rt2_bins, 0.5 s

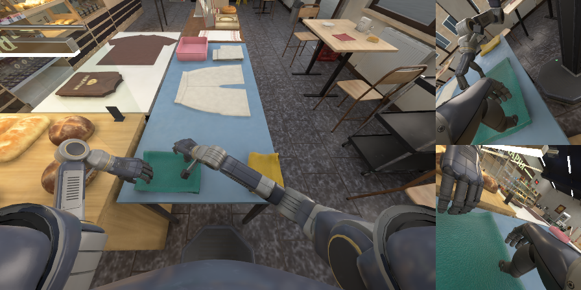R 452 168 43, 18 33 -93, 62 70 37, 39, tips 15 20 124, 21 74 125, 4 74 125, -12 75 122, -27 77 110. L 331 316 46, 0 0 -100, -8 100 0, 39, tips 15 -20 124, 21 -74 125, 4 -75 125, -12 -75 122, -28 -77 110. Base. Head 0 54. Camera 106 1 614, 58 0 -81, 0 -100 0

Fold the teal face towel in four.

0 146 158 150 80 125 163 150 128 128 128 128 128 128 128 128 128 128 128 128 128 128 128 128 128 128 128 128 128 150 128 128 128 128 128 128 128 128 128 128 128 128 128 128 128 128 128 128 128 128
